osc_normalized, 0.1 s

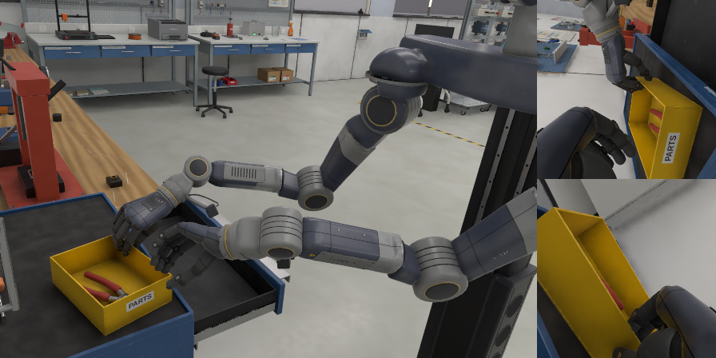R 576 -463 153, 45 -18 -88, 84 43 34, 0, tips 15 39 124, 20 52 125, 4 52 124, -12 50 122, -28 50 109. L 575 -235 234, 70 -18 -69, 9 98 -18, 24, tips 15 -27 124, 21 -66 125, 4 -66 125, -12 -67 122, -27 -69 109. Camera 837 382 729, -55 -73 -41, -82 57 8

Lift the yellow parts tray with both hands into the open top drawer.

[0.000, 0.000, 0.000, 0.000, 0.000, 0.000, 1.00, 0.000, 0.000, 0.000, 0.000, 0.000, 0.000, 0.000, 0.000, 0.000, 0.000, 0.000, 0.000, 0.000, 0.000, 0.000, 0.060, -0.081, -0.053, 0.000, 0.000, 0.000, 0.49, 0.000, 0.000, 0.000, 0.000, 0.000, 0.000, 0.000, 0.000, 0.000, 0.000, 0.000, 0.000, 0.000, 0.000, 0.000]
